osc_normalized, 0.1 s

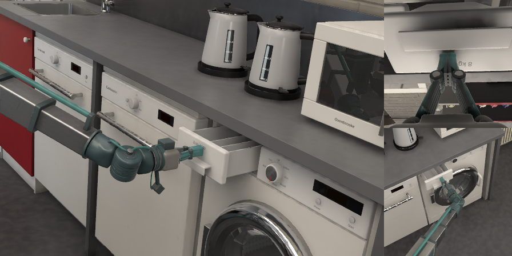R 653 -554 796, 100 -1 -1, 1 100 0, 0. Camera -269 -1659 1370, 59 73 -33, 80 -60 10

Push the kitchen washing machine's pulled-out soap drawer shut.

[0.114, 0.002, 0.001, 0.000, 0.000, 0.000, 1.00]
